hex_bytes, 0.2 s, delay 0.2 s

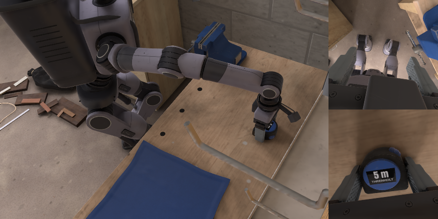R 200 960 707, 0 100 1, -58 1 -82, 76. L 7 770 1269, 0 100 0, 16 0 -99, 94. Camera 974, -11 75 65, 99 14 0

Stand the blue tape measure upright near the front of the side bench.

78B8066F07F880673E4D7800800800800800800000
